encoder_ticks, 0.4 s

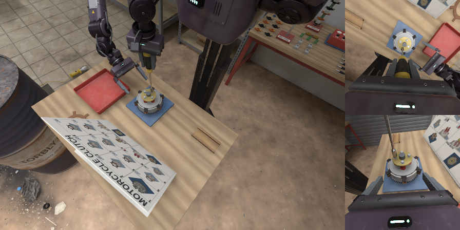R joints 73 74 -124 107 -15 33 -149, 337 -178 936, 0 84 -54, 100 -1 0, 110. L joints 141 -12 -122 112 -31 31 -118, 320 -90 1110, -1 -2 -100, 42 -91 1, 29. Torso joints 861. Base. Camera 611 255 1539, -38 -28 -88, -65 76 4
2884,2890,633,3266,1882,2428,356,110,3647,1915,660,3327,1697,2402,704,29,861,0,0,2048

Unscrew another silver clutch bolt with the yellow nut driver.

2885,2891,633,3267,1881,2428,356,110,3637,1909,660,3318,1688,2405,435,0,861,0,0,2048
